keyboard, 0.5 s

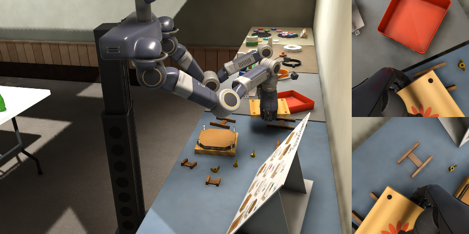R 411 687 1449, 18 72 67, -10 69 -72, 60, tips 15 9 124, 21 84 125, 4 84 125, -12 85 122, -27 87 109. L 430 686 1567, -1 73 -68, -11 -68 -72, 60, tips 15 -9 125, 21 -84 126, 4 -84 125, -12 -85 122, -27 -87 109. Base. Camera 1658, -2 44 90, 100 5 0

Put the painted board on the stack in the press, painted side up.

R> x1 index -1 1 1 ring -1 1 0 L> x1 B -4 1 -0.2
